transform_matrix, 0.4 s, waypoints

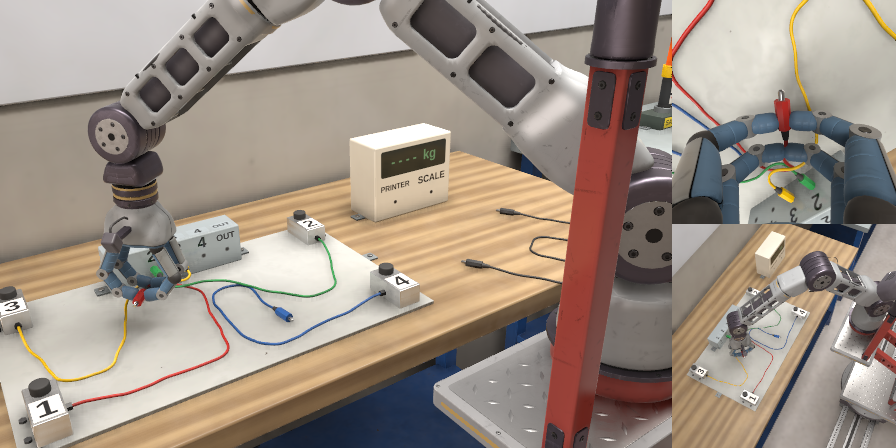R 744 442 938, 3 4 -100, 66 75 5, 6, tips 17 -11 129, 18 12 129, -18 6 130, -18 -6 130. Camera -97 641 1398, 78 -49 -40, -54 -84 -3
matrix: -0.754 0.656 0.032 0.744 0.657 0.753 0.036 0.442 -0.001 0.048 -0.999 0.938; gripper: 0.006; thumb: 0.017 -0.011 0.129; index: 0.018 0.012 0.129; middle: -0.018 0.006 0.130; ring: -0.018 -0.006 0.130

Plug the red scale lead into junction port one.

matrix: 0.018 0.992 0.122 0.761 1.000 -0.018 -0.001 0.445 0.001 0.122 -0.993 0.947; gripper: 0.001; thumb: 0.018 0.008 0.116; index: 0.018 -0.016 0.107; middle: -0.018 -0.023 0.104; ring: -0.018 0.023 0.104
